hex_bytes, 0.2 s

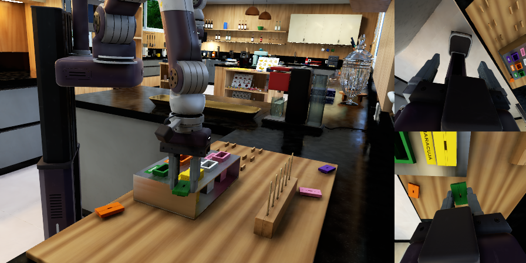R -12 287 616, 1 100 -1, 97 -1 -25, 33. L -12 67 1258, 0 100 0, 21 0 -98, 94. Base. Camera 404, 1 27 96, 100 -6 0

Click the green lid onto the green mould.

9736E06B38017FE8F7C46800800800800800800000800800800
